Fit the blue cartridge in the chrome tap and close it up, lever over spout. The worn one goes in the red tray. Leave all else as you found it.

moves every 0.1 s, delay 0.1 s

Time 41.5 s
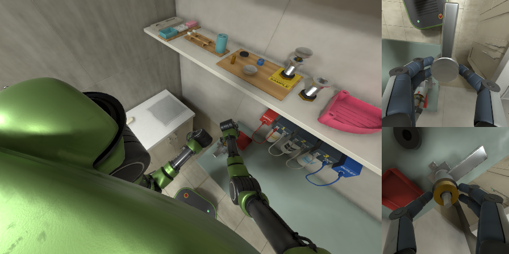C558 R567715351492600500401492493049t500467645i512533647m488533646e554643264 L505698332504600496432506573041t500530645i512471646m488473646e452658264

R501498498499565500500
R501498497500565500500
R500498497500565499500
R499499497499565500500
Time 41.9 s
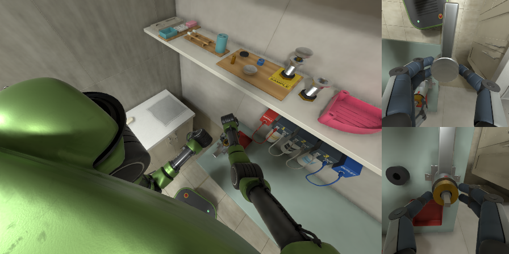C558 R567715351495600506435492575050t500466645i512533647m488533646e556632278 L505698332504600496432506573041t500530645i512471646m488473646e452658264

R500499498499565500500
R500499498499566500500
R500499498500566500500
R500498498500566500500
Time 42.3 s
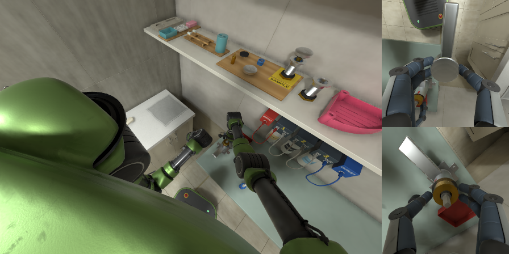C558 R567715350501600507511493599050t500466645i512533647m488533646e561627283 L505698331504600496432506573041t500530645i512471646m488473646e452658264

R500498499500565501500
R499499499500565501500
R499499499500566501500
R499499498500566500500
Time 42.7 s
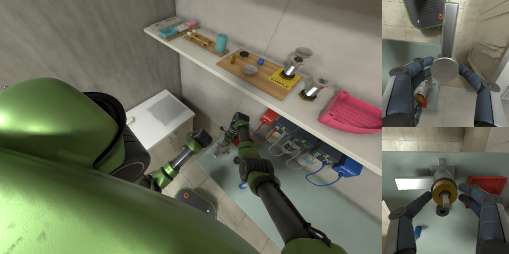C558 R567715351506600504580492560050t500466645i512533647m488533646e564634276 L505698332504600496432506573041t500530645i512471646m488473646e452658264

R500499498500566500500
R500499499501565500500
R499500499501565501500
R499500499501565501500
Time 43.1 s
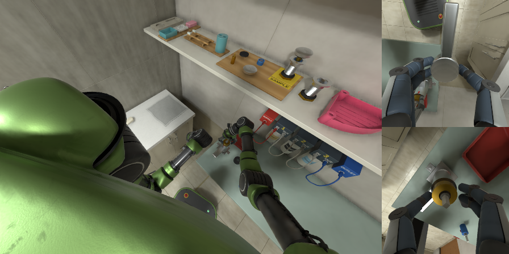C558 R567715351508600498598492482050t500466645i512533647m488533646e564643263 L505698332504600496432506573041t500530645i512471646m488473646e452658264

R500499499501561501500
R500499500501542500500
R499499499501521500500
hold
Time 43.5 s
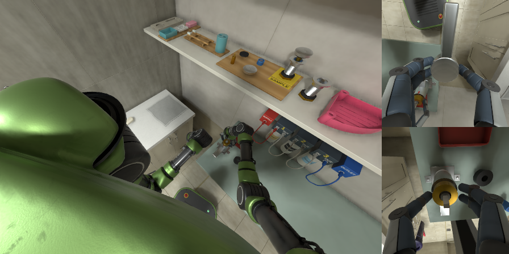C558 R567715351505600495569493428050t500466645i512533647m488533646e562647257 L505698332504600496432506573041t500530645i512471646m488473646e452658264

R500500498
R500499499500500500500
R500499499
hold
Rt500504500i500496500m500496500
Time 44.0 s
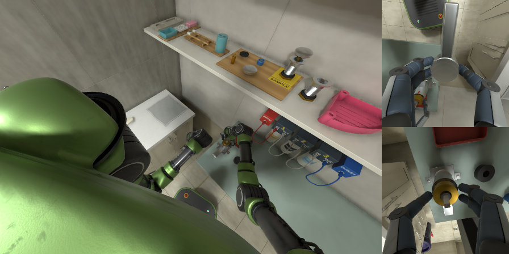C558 R566715351504600495564493424050t500466645i512533647m488533646e561648256 L505698332504600496432506573041t500530645i512471646m488473646e452658264

R500499499500499500500t500505500i500495500m500495500
R500499499500498500500i500495500
R500500499500497500500t500499500i500495500m500495500
Rt500499500i500499500m500499500
R500499498500497500500t500508498i500494499m500495499
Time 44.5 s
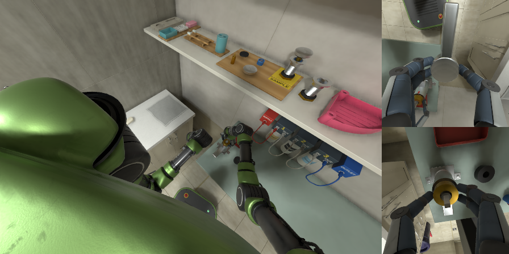C558 R566715351505600495566493425043t500469645i512529647m488529647e561648256 L505698332504600496432506573041t500530645i512471646m488473646e452658264

R500499498500494500500t500517496i500488497m500489497
R500499498500475500500t500523493i500483495m500484496
R500499498500455500500
R500499498500441500500t500522493i500484495m500484496
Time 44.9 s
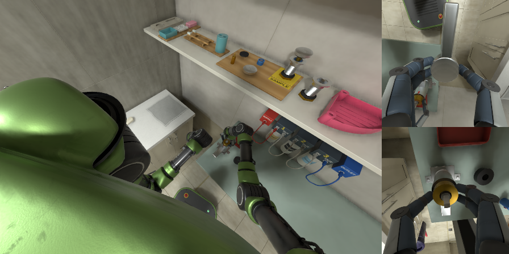C558 R567715351506600495579493439039t500471645i512527646m488527646e563646259 L505698332504600496432506573041t500530645i512471646m488473646e452658264

R500498498500435500500
R500498497500434500500
R500498497500434500500
R501498497499434500500
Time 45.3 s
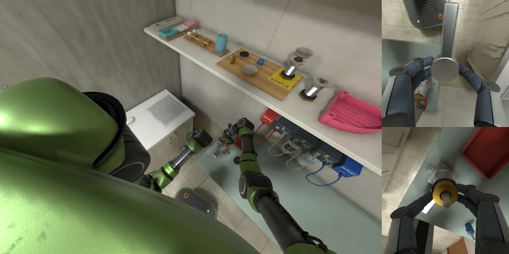C558 R566715351508600502599492513039t500471645i512527646m488527646e565638270 L505698332504600496432506573041t500530645i512471646m488473646e452658264

R501498497499434500500
R501497497499434500500
R501497497499434500500
R502497498499434500500
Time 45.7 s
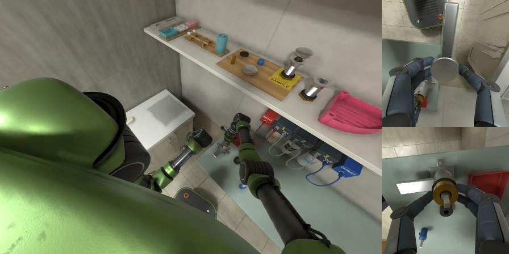C558 R567715351505600506566492575039t500471645i512527646m488527646e564631278 L505698332504600496432506573041t500530645i512471646m488473646e452658264

R502497498499435500500
R502497498500435499500
R502497498500435499500
R502497498500434499500
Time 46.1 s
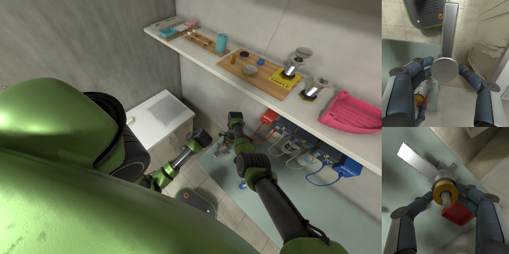C558 R567715350499600507490492599039t500471645i512527646m488527646e560627283 L505698331504600496432506573041t500530645i512471646m488473646e452658264

R502497499500434500500
R502497499500434500500
R502497499500435499500
R501497499501435499500
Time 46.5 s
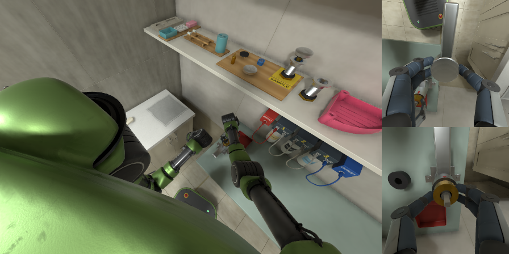C558 R567715351493600504420492560039t500471645i512527646m488527646e555635275 L505698331504600496432506573041t500530645i512471646m488473646e452658264

R501497499501435500500
R501497499501435500500
R501497499501435500500
R500498499501435499500
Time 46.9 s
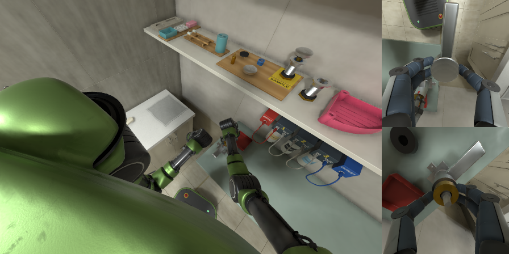C558 R567714351492600498402492483039t500472645i512527646m488527647e554644263 L505698332504600496432506573041t500530645i512471646m488473646e452658264

R500499499501439499500
R500499499501458499500
R500499499500479500500
R500499499500493500500
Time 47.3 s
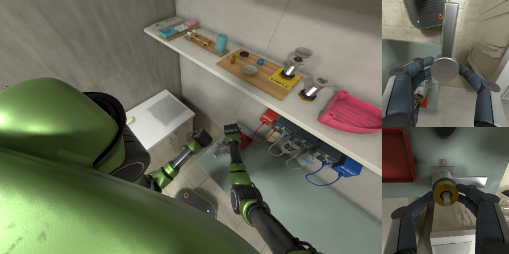C558 R567714351496600494440493420039t500471645i512527646m488527647e556649254 L505698332504600496432506573041t500530645i512471646m488473646e452658264

hold
hold
hold
R501486498
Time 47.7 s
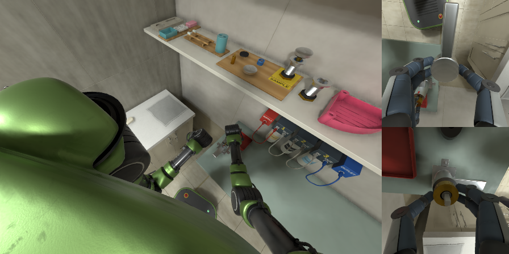C558 R567714351496600494443493418039t500471645i512527646m488527647e556649254 L505698332504600496432506573041t500530645i512471646m488473646e452658264

R500472498
R500460497
R500458492
R499470478
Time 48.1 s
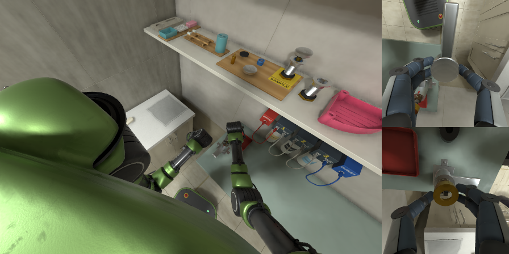C558 R567702350496600494443493418039t500471645i512527646m488527647e556650253 L505698332504600496432506573041t500530645i512471646m488473646e452658264

R499488464
R498513456500500500500
R499532457
R499546462
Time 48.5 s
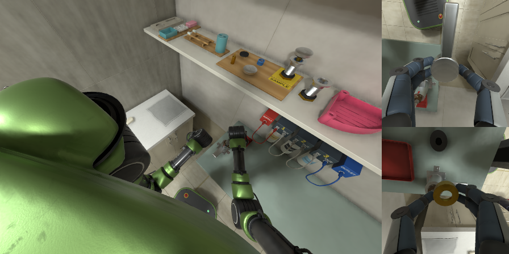C558 R567702339496600494443493418039t500471645i512527646m488527647e556653243 L505698332504600496432506573041t500530645i512471646m488473646e452658264

R499553466500501500500
R499556469
R499555472
R499550478
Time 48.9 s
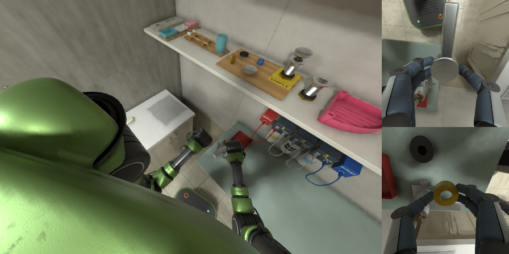C558 R566724326496600494442493419039t500471645i512527646m488527647e555657229 L505698332504600496432506573041t500530645i512471646m488473646e452658264

R499544485501500499500
R499536492
R499529496
R500518498
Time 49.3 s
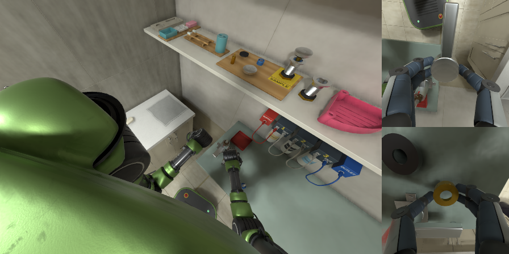C558 R566737322497600495442494419039t500471645i512527646m488527647e555657227 L505698332504600496432506573041t500530645i512471646m488473646e452658264

R500509499t500520494i500483495m500483495
R500503499
hold
hold
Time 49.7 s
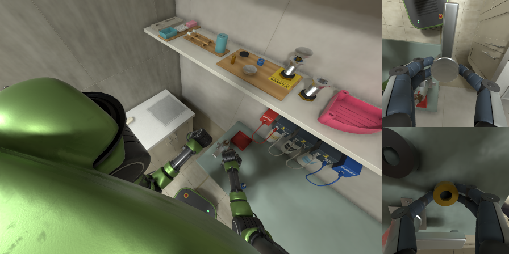C558 R566741322497600495442494419039t500471645i512527646m488527646e555657228 L505698332504600496432506573041t500530645i512471646m488473646e452658264

hold
R500499499500499500500t500510498i500491498m500491498
Rt500501500i500499500m500499500
R500498499t500499500i500502500m500502500
R499496500501501500500t500498500i500503500m500503500
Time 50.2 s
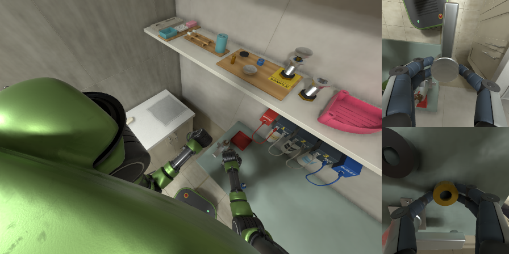C558 R566741322497600495443494418042t500469645i512528647m488529647e555657228 L505698332504600496432506573041t500530645i512471646m488473646e452658264

R499483500t500497500i500504500m500504500
R500469502t500494500i500507500m500507500
R500455509
R500447516i500504500m500504500
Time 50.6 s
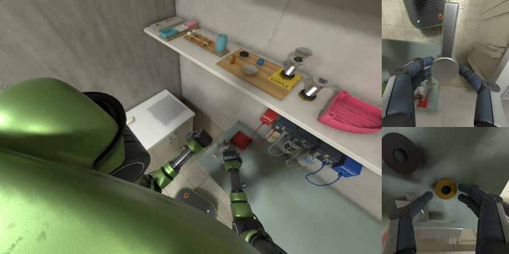C558 R566734323497600496442495419051t500466645i512533647m488533647e555657227 L505698332504600496432506573041t500530645i512471646m488473646e452658264

R501443523
R501442528
R501443530
R501446533
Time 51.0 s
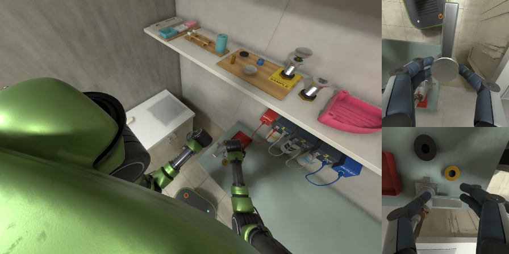C558 R567713332497600496442495419055t500463645i512536647m488536647e555656232 L505698332504600496432506573041t500530645i512471646m488473646e452658264

R501458539
R501475544
R501498538
R501516526
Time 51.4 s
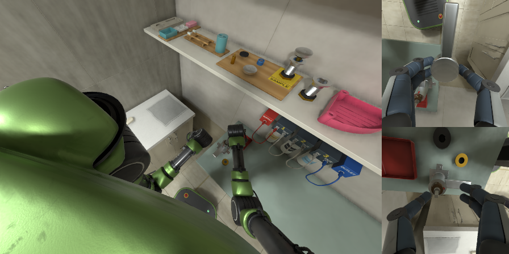C558 R567701348497600495442495419055t500463645i512536647m488536647e556651250 L505698332504600496432506573041t500530645i512471646m488473646e452658264

R500527512500499500500
R500530504
R500529499
R500526498
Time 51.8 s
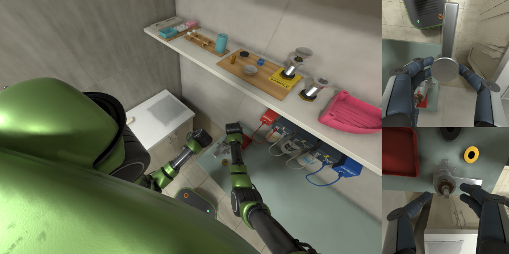C558 R567711351497600495443494418055t500463645i512536647m488536647e556649253 L505698332504600496432506573041t500530645i512471646m488473646e452658264

R500518498
R500509499
R500503499
hold
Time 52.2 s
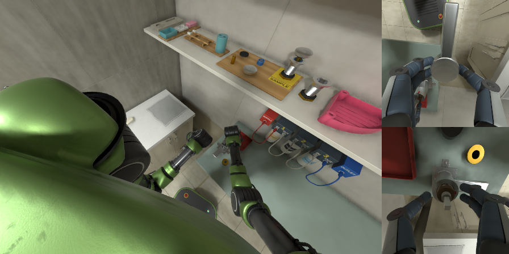C558 R567716351497600495443494418055t500463645i512536647m488536647e556649253 L505698332504600496432506573041t500530645i512471646m488473646e452658264

hold
R500499499
hold
Rt500504500i500496500m500496500
Rt500505500i500495500m500495500
Ri500495500m500495500
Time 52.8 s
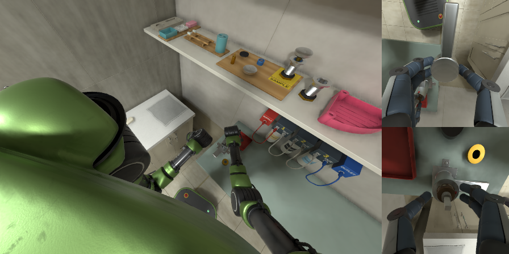C558 R567716351497600495443494418050t500466645i512533647m488533647e556649253 L505698332504600496432506573041t500530645i512471646m488473646e452658264

Rt500504500i500495500m500495500
Rt500504500i500495500m500495500
Rt500504500i500495500m500495500
Rt500504500i500495500m500495500
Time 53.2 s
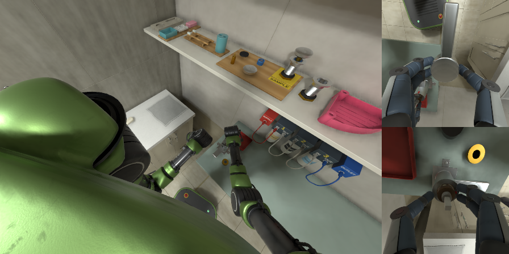C558 R567716351497600495443494418040t500470645i512528647m488528647e556649253 L505698332504600496432506573041t500530645i512471646m488473646e452658264

Rt500504500i500495500m500495500
Rt500504500i500495500m500495500
Rt500504500i500495500m500495500
Rt500504500i500495500m500498500
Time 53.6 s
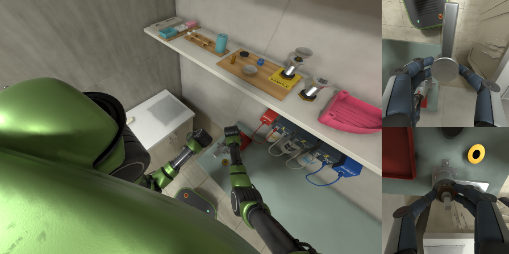C558 R567716351497600495443494418032t500475645i512523647m488524647e556649253 L505698332504600496432506573041t500530645i512471646m488473646e452658264

Rt500504501i500495500m500500499
Rt500506498i500494498m500493498
Rt500521491i500483493m500480493
Rt500528486i500477490m500475491
hold
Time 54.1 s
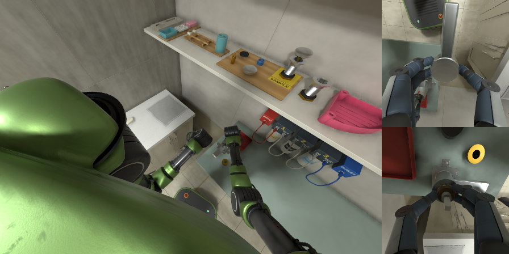C558 R567716351497600495443494418025t500479644i512520646m488522646e556649253 L505698332504600496432506573041t500530645i512471646m488473646e452658264

R500497499i500477491m500476491
R500492499
R500485499m500475491
R500476499t500530485i500474489m500472489
R501471499t500533482i500471487m500469487
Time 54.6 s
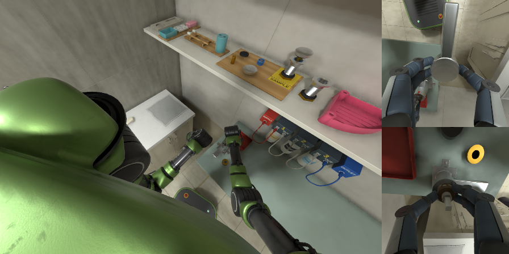C558 R567714351497600495443494418025t500479644i512520646m488522647e556650252 L505698331504600496432506573041t500530645i512471646m488473646e452658264

R505465501502503499500t500536479i500469485m500467484
R512466504503506497500
R524478508504508495500
R535498512504509494500
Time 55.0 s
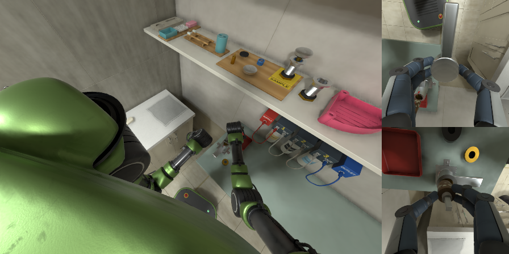C558 R569704352498600498440497420024t500479644i512520646m488521647e556650253 L505698332504600496432506573041t500530645i512471646m488473646e452658264

R542517516505510494500
R543528516506511494500
R542534515506512494500
R539535513507511494500
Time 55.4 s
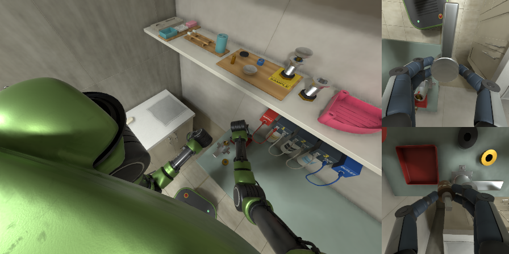C558 R583707358505600503431506428024t500479644i512520646m488521647e559647257 L505698332504600496432506573041t500530645i512471646m488473646e452658264

R529533509507510494500
R519528505507509495500
R509519502505506497500
R504509500503504498500
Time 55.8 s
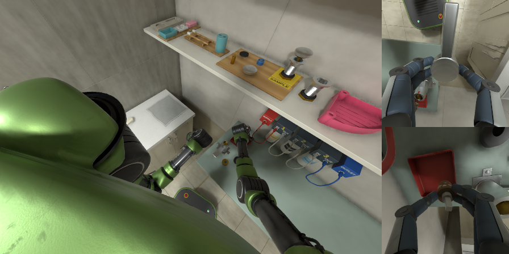C558 R594719362513599509423516439024t500479644i512520646m488521647e561644263 L505698332504600496432506573041t500530645i512471646m488473646e452658264

hold
hold
hold
R501509499
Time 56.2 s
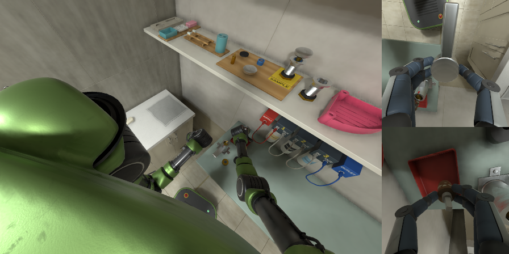C558 R596722363515598512421519442024t500479644i512520646m488521647e562643264 L505698332504600496432506573041t500530645i512471646m488473646e452658264

R502519500500499500500
R503525501
R503524501
R502516500
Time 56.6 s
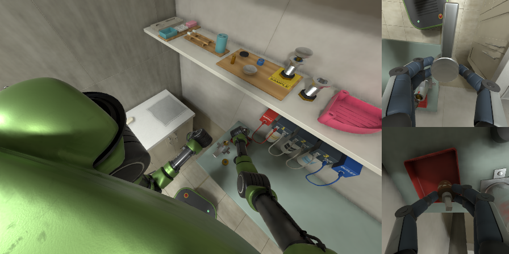C558 R597729363515598511421519441024t500479644i512520646m488521647e563639270 L505698332504600496432506573041t500530645i512471646m488473646e452658264

R501508498
R500502498
hold
hold
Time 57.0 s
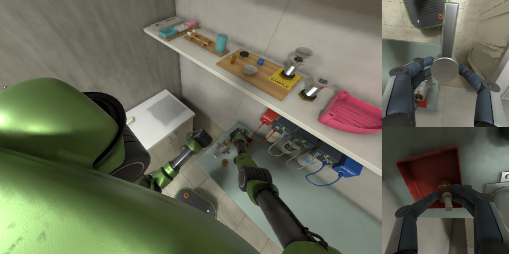C558 R597732363515598511421519441024t500479644i512520646m488521647e563637272 L505698332504600496432506573041t500530645i512471646m488473646e452658264

hold
hold
R500498499500499500500t500519492i500483494m500482494
Rt500501500i500499500m500499500
Rt500499500i500501500m500501500
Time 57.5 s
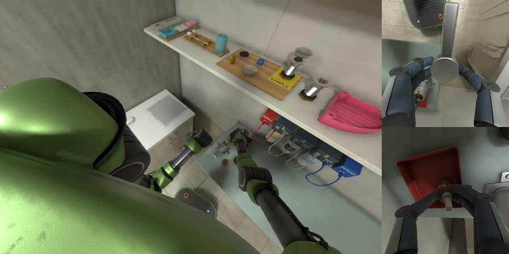C558 R597732363515598511422519441025t500479644i512520646m488522647e563637272 L505698332504600496432506573041t500530645i512471646m488473646e452658264

R500498498500501500500t500498500i500503500m500503500
R500498498500500500500t500497500i500503500m500503500
R499495498t500492500i500510499m500508499
R497485497t500485501i500515500m500513500
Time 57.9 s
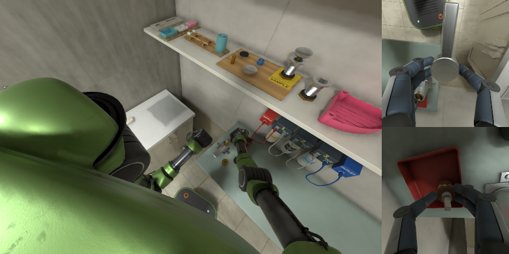C558 R597732363515598511422519441032t500475644i512523647m488525647e563637272 L505698332504600496432506573041t500530645i512471646m488473646e452658264

R495473495i500513500
R493464493t500493501i500507500m500507500
R493462491
R491471485i500501500
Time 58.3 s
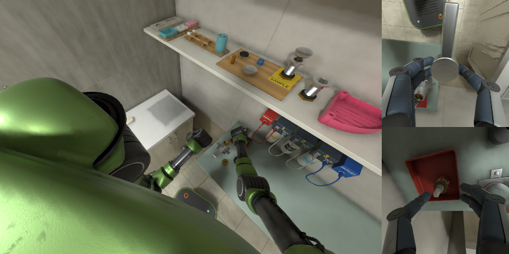C558 R595722362515598512422519441057t500462645i512536647m488537647e562643264 L505698332504600496432506573041t500530645i512471646m488473646e452658264

R489483476
R483493462
R479498451
R477500446500505502500
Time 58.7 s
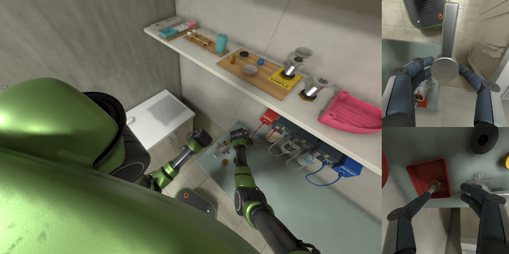C558 R589716350515598512422519440057t500462646i512537647m488537647e558652247 L505698332504600496432506573041t500530645i512471646m488473646e452658264

R478500447501512503500
R480501446502523506500
R481502443502532508500
R487502439501538510500
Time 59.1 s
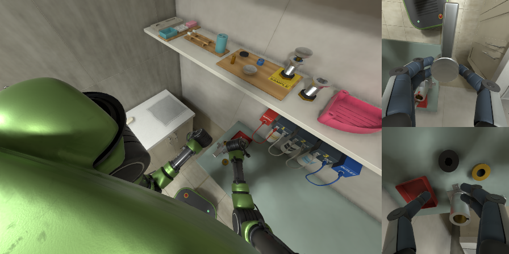C558 R583716333512599511411516456057t500462646i512537647m488537647e556656235 L505698332504600496432506573041t500530645i512471646m488473646e452658264

R493501437501540510500
R502502436500541509500
R509502435499542509500
R515503436499542508500
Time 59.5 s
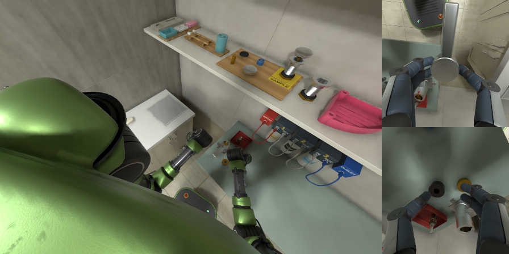C558 R581717310505599509400504504057t500462646i512537647m488537647e555658221 L505698332504600496432506573041t500530645i512471646m488473646e452658264

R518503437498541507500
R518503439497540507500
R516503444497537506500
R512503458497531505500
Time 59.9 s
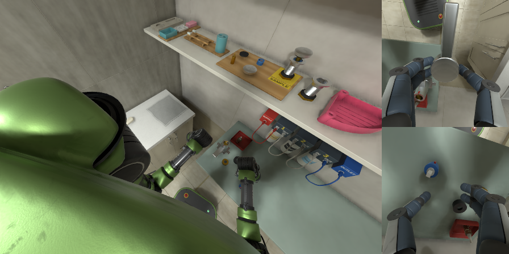C558 R587718288499600506415496552057t500462646i512537647m488537647e554658211 L505698332504600496432506573041t500530645i512471646m488473646e452658265

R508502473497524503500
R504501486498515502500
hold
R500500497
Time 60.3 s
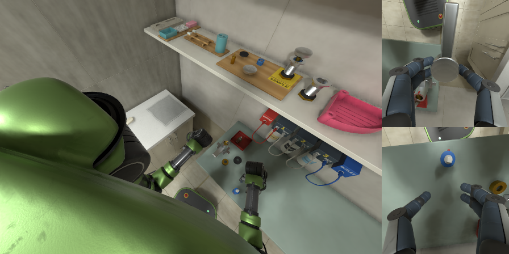C558 R589719279496600505433494574057t500462646i512537647m488537647e552658207 L505698332504600496432506573041t500530645i512471646m488473646e452658265

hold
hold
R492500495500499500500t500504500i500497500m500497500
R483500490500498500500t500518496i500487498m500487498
